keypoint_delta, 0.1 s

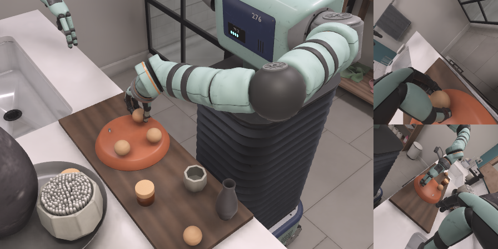R -318 500 893, 0 100 0, 55 0 -83, 81, tips 13 -10 103, 18 89 104, 3 90 105. L -117 635 729, 0 100 -1, 64 -1 -77, 30, tips 13 -17 105, 18 -59 105, 3 -60 105. Base. Camera 696, 0 68 74, 100 0 0

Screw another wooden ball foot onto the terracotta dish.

R500500499t500500500 L500500500479501504524501495t500484496i500509498m501506499 B500500500
